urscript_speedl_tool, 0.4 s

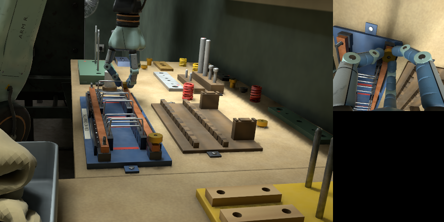R -93 248 1037, 0 100 0, 100 0 -5, 18, tips 0 -17 146, 17 5 146, -8 13 145. Base. Camera 304, 2 30 96, 100 -7 0

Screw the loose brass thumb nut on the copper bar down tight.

speedl(in_tool([0.000, 0.000, 0.000, 0.00, 0.00, 0.10]), a=5)
rq_move(199)
set_thumb([0.003, -0.001, 0.000])
set_index([-0.003, 0.003, 0.002])
set_middle([-0.004, -0.006, -0.001])
set_base([0.000, 0.000, 0.000])
